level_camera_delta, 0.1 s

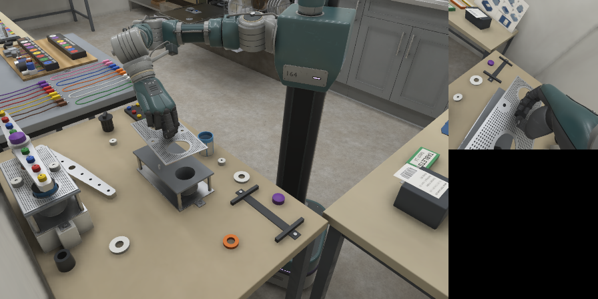R -152 474 708, 0 100 0, 60 0 -80, 7, tips 17 38 122, 23 60 125, 7 60 124, -10 43 56, -22 42 51. Base. Camera 1458, -1 60 80, 100 1 0

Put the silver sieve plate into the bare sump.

R499531511500494500493t501513495i499493498m499492496r500500500l500500500 B500500500
